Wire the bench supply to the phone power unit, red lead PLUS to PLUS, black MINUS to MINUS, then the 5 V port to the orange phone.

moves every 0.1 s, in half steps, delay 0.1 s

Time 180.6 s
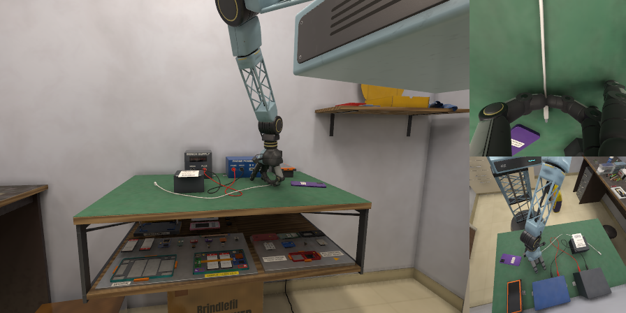C507 R541565492505599515448490585000t500486657i530609669m500507659r470596676e502408416

R508506490i500504497r500512494
R511506488t500502499i500500499r500510494
R509506488i500499500m500493497
R509506488t500503499i500498501r500502499
R506504489i500498501m500492497r500500501
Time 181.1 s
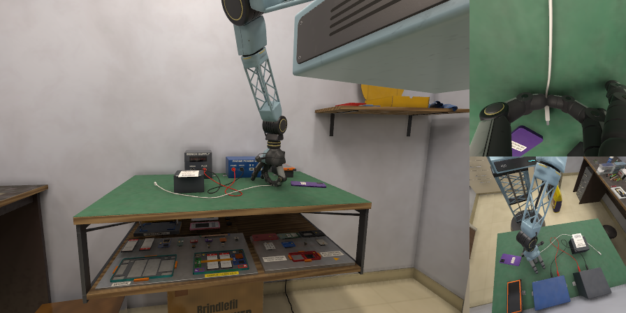C507 R542565490502599512448490585000t500487657i530610668m500507659r470609669e505406418

R506504491t500503498i500497502m500491496r500498502
R506504493t500504498i500496503
Ri500496503m500490495r500499500
R503504497i500495503m500489495r500499500
Rt500505497m500489494r500497501
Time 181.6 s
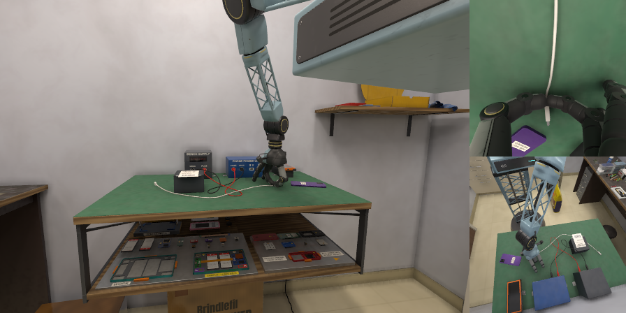C507 R543565489502599512448490585000t500487657i530606671m500507660r470607670e506405418

R503502497t500506497i500495503m500488494r500494503
R503490497502502498500i500494503m500487493r500493504
R504474499506502499500i500493504r500492504
R514456503513504499500i500494503m500489494r500493503
R531448509516504499500t500504498i500494503m500492496r500494503
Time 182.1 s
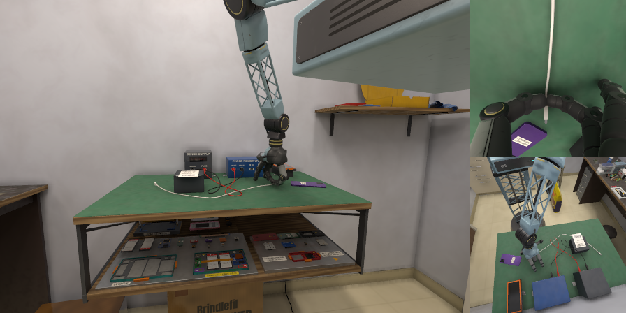C507 R544561488502599516449488585000t500486658i530600674m500507660r470599674e506402417

R554460516518506502500t500503498m500493496
R571476521518506502500i500497501r500499501
R583488524518508504500t500504498e542490525
R585490524520508504500e509522516
R590488527522508505500e495540513
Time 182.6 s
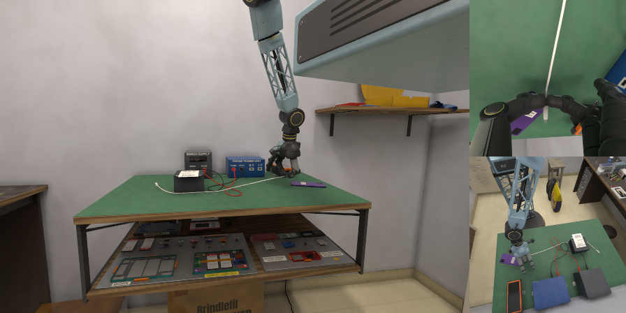C507 R560554493502595531454473585000t500486658i530595676m500506660r470595676e516392420

R597490533522506505500e504548521
R605492537519506506500m500492496e524546532
R606498541515504507500t500505497m500491495e546542543
R603502543512502509500m500492495r500499500e565534549
R601504544510500510500t500504498m500493496e583532552
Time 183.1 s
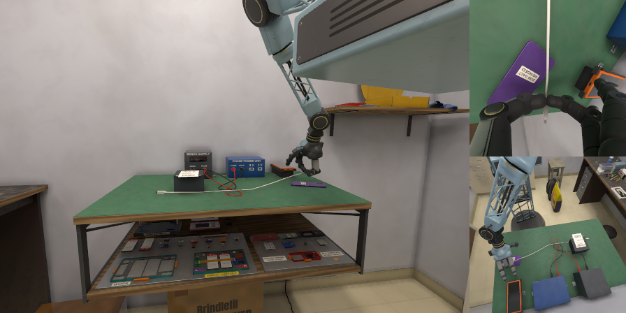C507 R586552503499589545460458581000t500486658i530595676m500506661r470595676e521402427

R603506545508498510500e593532553
R601506546506498509500e596528547
R601506546506498511500t500505497m500492495e599532544
R599514544503498513500t500506497m500491495e608540541
R595522543501496513500m500489494e609542536
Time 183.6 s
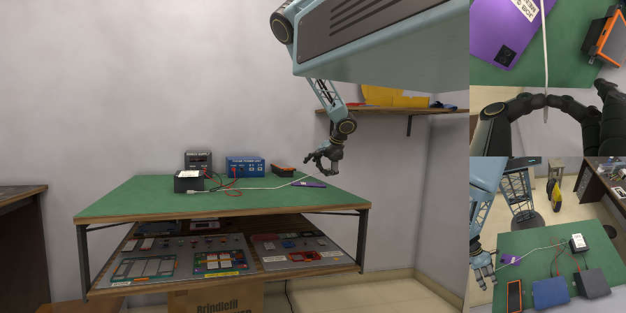C507 R614554516489586550464449578000t500486658i530595676m500506661r470594676e550412442

R588536539497494514500m500491495e612554532
R578544535493490515500t500507496m500489493e613562526
R571552532488488516500t500506497m500490494e612570520
R564558528488488516500t500507496m500489493e604580512
R545566520487490514500m500488493
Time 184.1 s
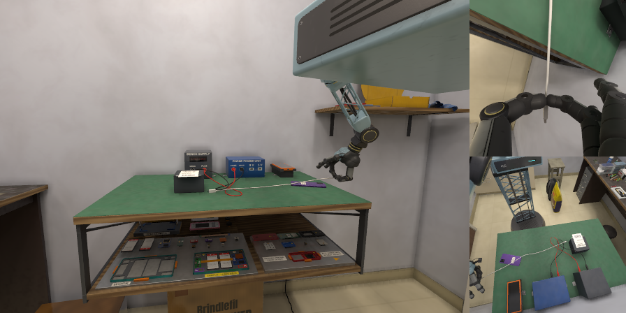C507 R632564524475587543464450579000t500486658i530595676m500506661r470594676e573425447

R524574511485492513500t500508495m500487491
R505572503485492511500
R497564497486494507500
R493548496491496504500t500507496i500499500m500489493
R494532499493496503500t500505498m500492496r500499500
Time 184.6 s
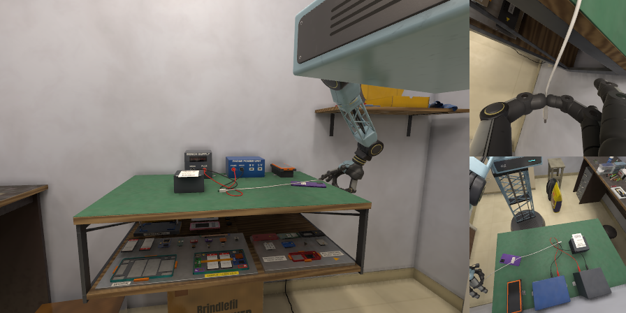C507 R636583525463589528463458583000t500486658i530594676m500506661r470594676e592449447

R496520499495498503500t500504498m500493496r500500501
R498512498i500501500r500501500
hold
R500500500
hold
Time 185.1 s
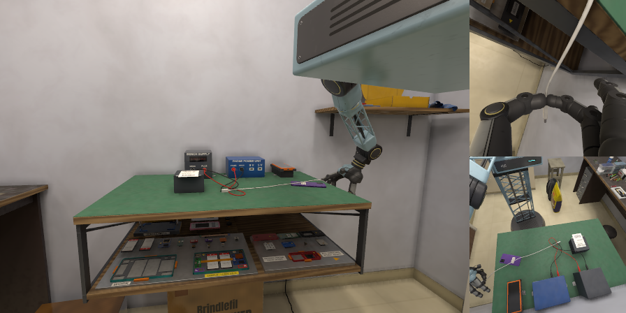C507 R635586525462589526463459583000t500486658i530595676m500506661r470595676e594452447

hold
Ri500501499m500494496r500502499
Rt500499499i500511495m500501498r500511494
Rt500491500i500517491m500512499r500517491
Rt500487501i500522487m500518499r500521487
Rt500488500i500516489r500518488
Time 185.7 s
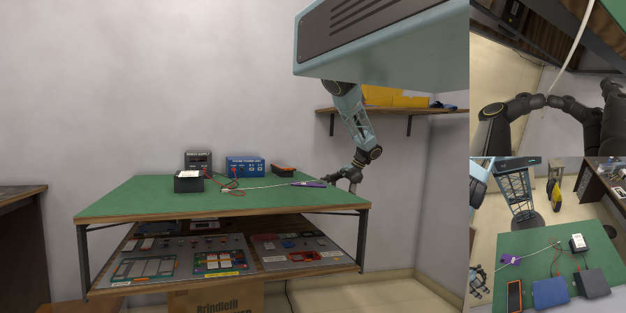C507 R635586525462589526463459583011t500480658i530611668m500515660r470611668e594452447

Ri500512490r500513490
Rt500497499r500509493
hold
hold
Ri500505496r500502498
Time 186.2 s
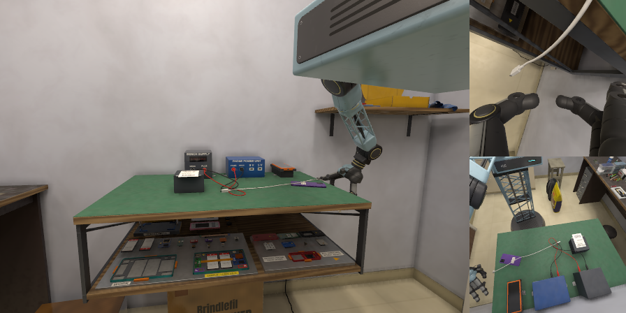C507 R635586525462589526463459583028t500473657i530617663m500524660r470623659e594452447

hold
hold
Ri500505496
hold
hold
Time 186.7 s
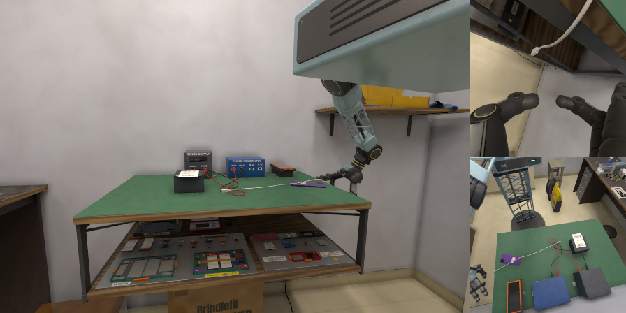C507 R635586525462589526463459583028t500473658i530622659m500524660r470623659e594452447

R503494497
R506488493
R508484491
R508482490
R508486491
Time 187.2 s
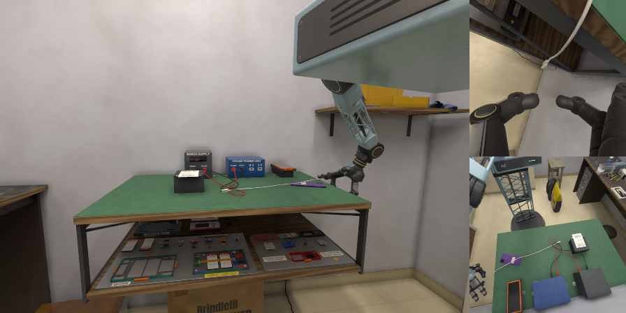C507 R637583523462589527463459583028t500473658i530623659m500524660r470623659e593449447

R506490493
R503494497
R502496498
hold
hold
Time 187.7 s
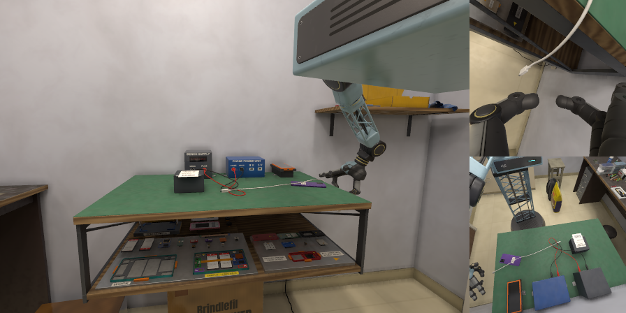C507 R638582522462589526463459583028t500473658i530623659m500524660r470623659e593448447

hold
hold
hold
hold
hold
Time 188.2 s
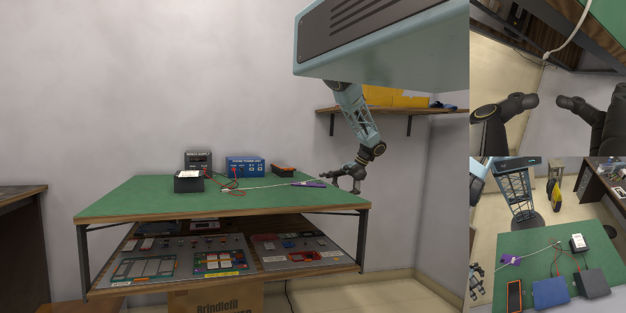C507 R638582522462589526463459583028t500473658i530623659m500524660r470623659e593448447

hold
hold
hold
hold
hold
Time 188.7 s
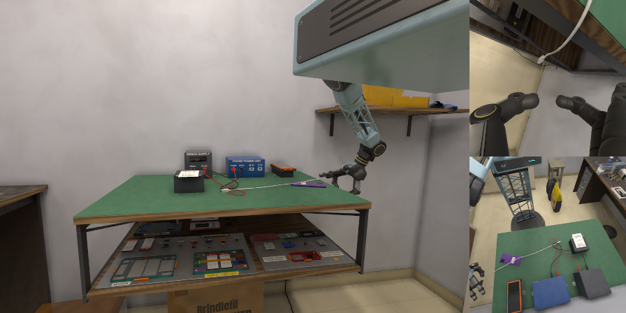C507 R638582522462589526463459583028t500473658i530623659m500524660r470623659e593448447

hold
hold
hold
hold
hold
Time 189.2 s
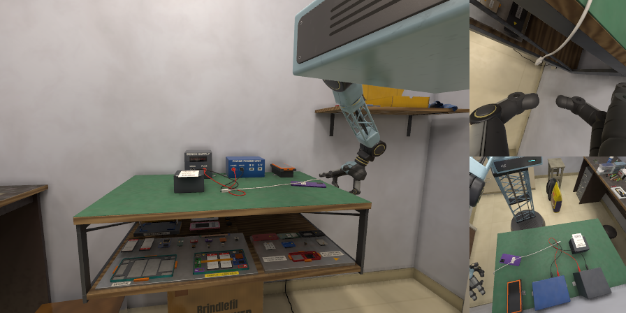C507 R638582522462589526463459583028t500473658i530623659m500524660r470623659e593448447

hold
hold
hold
hold
hold
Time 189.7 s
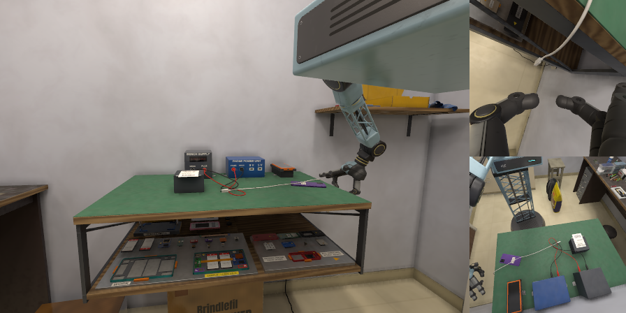C507 R638582522462589526463459583028t500473658i530623659m500524660r470623659e593448447

hold
R501500494501504506500
R502502490499512514500
R504506482499520522500
R502508480500524527500
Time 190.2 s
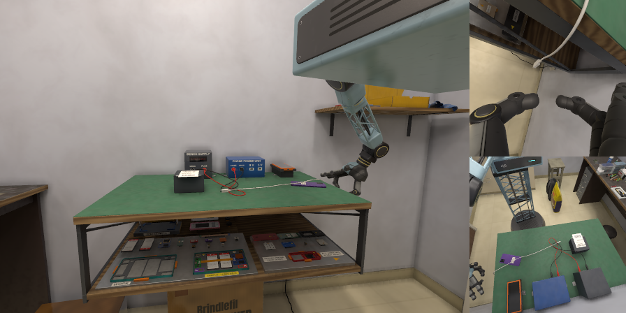C507 R638582521457585529473457586028t500473658i530623659m500524660r470623659e597448447

R503510478500526531500
R503508478500526531500
R505510478500528531500
R503508478500528531500
R501510478500526531500
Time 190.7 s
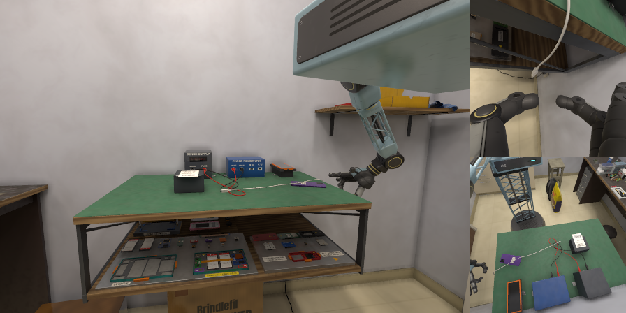C507 R638584515444572542507454589028t500473658i530623659m500524660r470623659e609450444

R500510480500526531500
R500512482500526531500
R498512481500528531500
R494514482500528531500
R491514486500526531500
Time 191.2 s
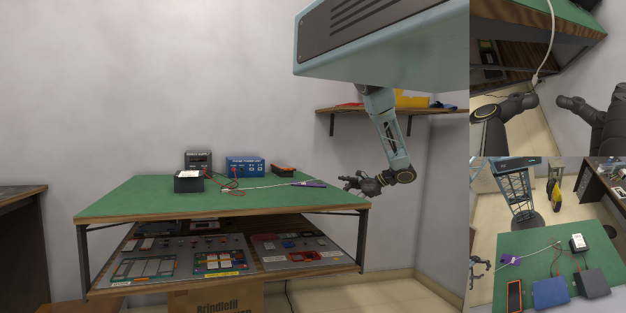C507 R637587511439556556540461583028t500473658i530623659m500524660r470623659e620453441

R488516489500526531500
R488516491500526529500
R483518492500526529500
R483518492500528531500
R481516494500528531500
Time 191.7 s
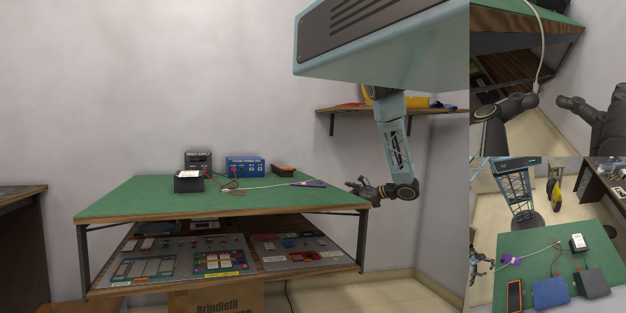C507 R634591509441542569565474571028t500473658i530623659m500524660r470623659e626458438

R483516492500528529500
R481518494500526529500
R483518492500526529500
R487514495501520525500
R491510496501514516500
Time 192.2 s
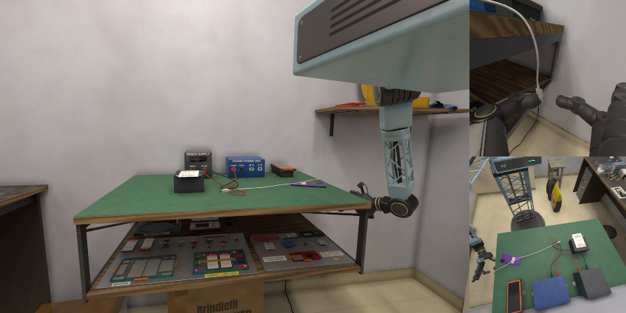C507 R629595508451527583585495552028t500473658i530623659m500524660r470623659e633466433

R495506497500510510500
R496502499501506506500
hold
R500500500
hold
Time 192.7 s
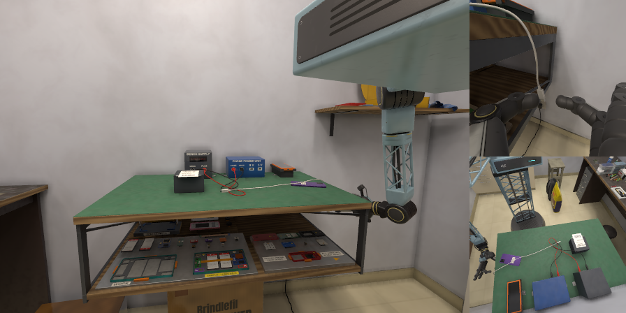C507 R628596508454524585588500548028t500473658i530623659m500524660r470623659e634468432

hold
R497496505494498501500t500502500m500499500r500502498
R491492512487498503500m500498500
R483488521485496505500t500506498i500499500m500490496r500499500
R477492522485496503500t500502500i500502498m500498500r500502498
R472498518489496502500t500504499i500501499m500494498r500502498
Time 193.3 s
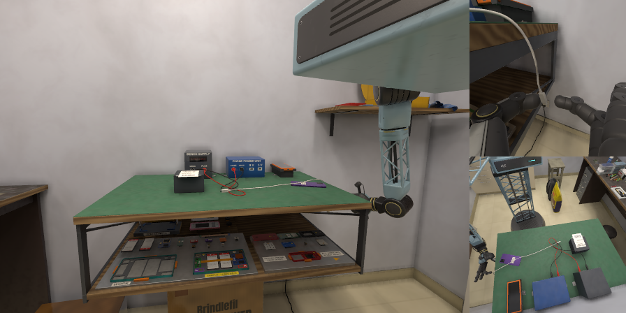C507 R625595511451531582587507549018t500477657i530620661m500519658r470619662e631463435

R468500514491498502500t500499501i500505495m500503502r500505495e472490515
R474502509
R482502506496500501500t500499501r500503497
R487502503r500503497
R491500502i500505496r500503497
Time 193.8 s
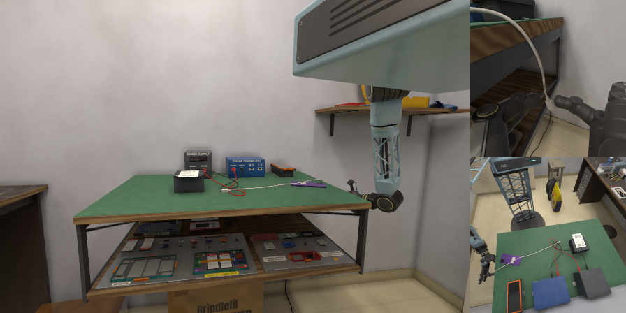C507 R620595513450534580586510550021t500476658i530620661m500521660r470619662e627461437

R496500501r500503497
Rr500503497
R500500500500498500500i500504496
Rr500505496
hold
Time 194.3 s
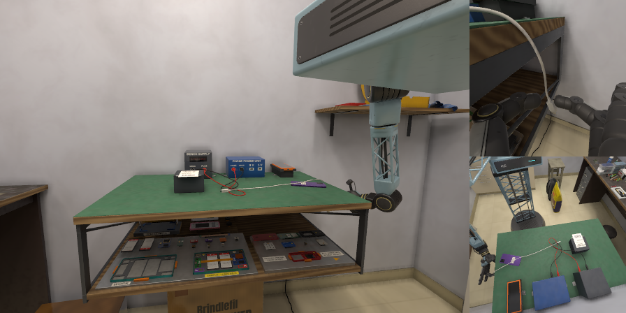C507 R619595514449534579586510551021t500476658i530622659m500521660r470616664e626461437

Ri500504496r500505496
R499502504r500505496
R496506507r500504496
R494510511500500498500i500504496
R491512512r500504496
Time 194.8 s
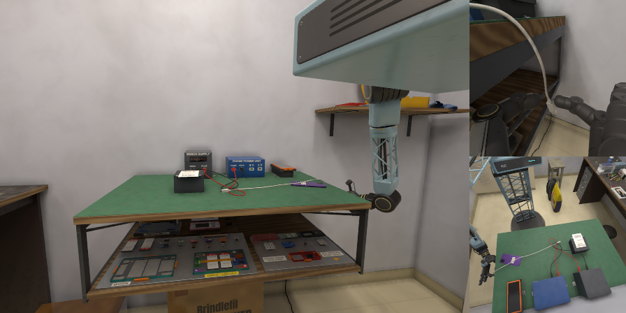C507 R618596515449534579586510551021t500476658i530622659m500521660r470621660e625463437

R494510511502502498500
R494506509
R497504505500500498500
hold
hold
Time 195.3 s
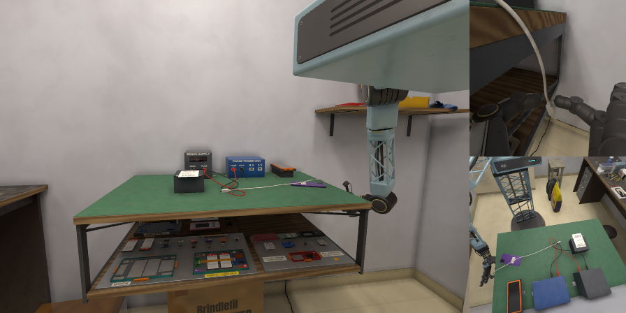C507 R617598517450534580586509550021t500476658i530622659m500521660r470621660e624465437

R500500500
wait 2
Rt500502500i500503497m500499501r500503497
Rt500505500m500496501
Rm500495500
Rt500504500m500495500r500504496
Rt500504500m500494500
Rm500495500
